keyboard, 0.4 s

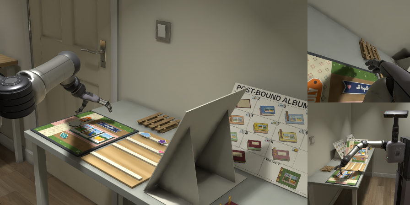R -240 650 1581, 5 99 10, 98 -7 18, 81, tips 13 -31 89, 18 110 90, 3 110 91, -10 111 88. Base. Camera 1509, 1 35 94, 100 -3 0

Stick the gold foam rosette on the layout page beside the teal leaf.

> f10 s1
